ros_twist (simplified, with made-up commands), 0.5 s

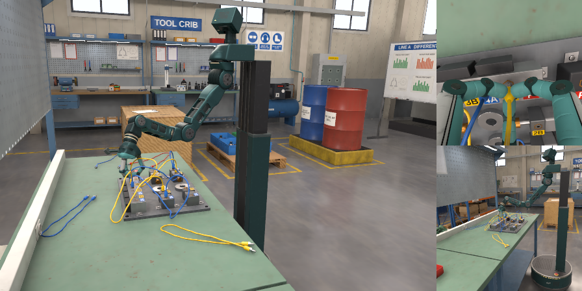R 576 227 919, 0 0 -100, -63 -78 0, 7, tips 0 -12 136, 10 6 136, -11 7 136. Base. Camera 682 1664 1414, -33 -91 -24, -94 33 2

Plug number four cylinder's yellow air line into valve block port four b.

twist: {linear: {x: -0.005, y: -0.002, z: -0.024}, angular: {x: 0.00, y: 0.02, z: 0.00}}
gripper: {position: 0.000}
thumb: {thumb_x: 0.000, thumb_y: 0.004, thumb_z: -0.004}
index: {index_x: -0.003, index_y: -0.002, index_z: -0.007}
middle: {middle_x: 0.005, middle_y: -0.002, middle_z: -0.006}
cmd_vel: {linear: {x: 0.000, y: 0.000}, angular: {z: 0.000}}
